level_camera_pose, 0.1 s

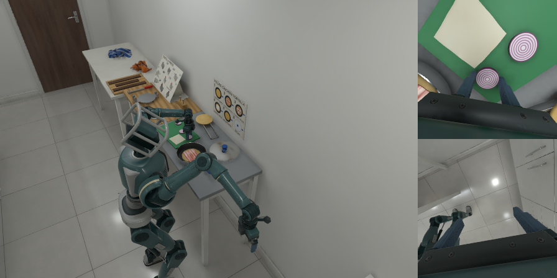R 186 1256 779, 0 100 0, 39 0 -92, 110. L -139 1413 1737, -1 100 0, 33 0 94, 49. Base. Camera 1439, 0 64 77, 100 -1 0
R547814445500600500539500408110 L465853684499600500533500594049 B500500500

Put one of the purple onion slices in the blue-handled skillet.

L465852684499600500533500594045
